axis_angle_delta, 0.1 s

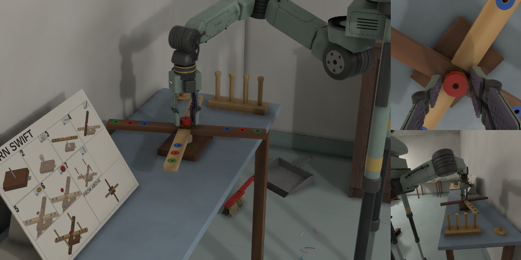R 650 198 96, 0 0 -100, -72 -70 0, 42. Base. Camera -57 1765 898, 36 -82 -44, -92 -39 -1

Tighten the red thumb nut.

position: 0.0 0.0 0.0; rotation: 0.00 0.00 1.00 27.0
base: 0.0 0.0 0.0
